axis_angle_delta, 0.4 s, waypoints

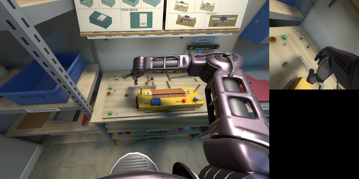R 547 -34 146, 0 -5 -100, 99 17 -1, 18, tips 13 17 91, 14 60 91, 5 36 62, -8 34 56, -18 32 50. Base. Camera 129 -7 544, 66 -4 -75, -7 -100 0

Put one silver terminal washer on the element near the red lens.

position: 3.8 14.3 -7.8; rotation: 0.26 -0.04 0.96 5.2; gripper: 1.6; thumb: 0.0 0.2 -0.1; index: 0.0 -0.1 0.1; middle: 0.0 0.0 0.1; ring: 0.0 0.0 0.0; little: 0.0 0.0 0.0
base: 0.0 0.0 0.0
